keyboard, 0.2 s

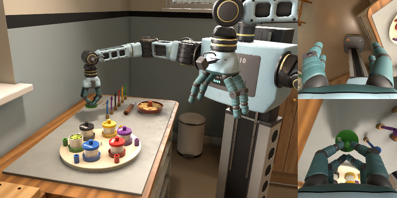R -269 450 1228, 0 100 1, 90 0 44, 9, tips 19 -13 130, 19 12 131, -19 2 128, -19 -8 129. L 176 227 626, 0 100 0, -67 0 74, 112, tips 19 66 131, 19 -66 131, -19 -66 131, -19 66 131. Base. Camera 561, 1 33 94, 100 -2 0

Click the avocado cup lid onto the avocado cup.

R> d2 r8 s47 q7 x9
